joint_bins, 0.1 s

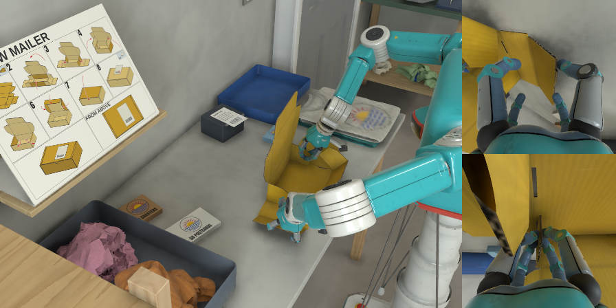R joints 77 33 -96 101 51 -66 51, 470 -93 840, 39 2 -92, 64 71 29, 0, tips 0 -5 123, 9 0 122, 0 7 122, -8 0 122. L joints 71 75 -107 116 67 -14 21, 411 250 852, 30 -51 -81, -61 55 -57, 75, tips 0 44 123, 44 0 123, 0 -45 123, -44 0 124. Torso joints 480. Base. Camera 115 1286 1868, 33 -73 -59, -91 -42 1

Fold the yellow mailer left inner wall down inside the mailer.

128 128 128 128 128 128 128 0 128 128 128 128 128 128 128 128 128 128 128 128 122 129 136 130 118 123 139 153 128 128 128 128 128 128 128 128 128 128 128 128 128 128 128 128
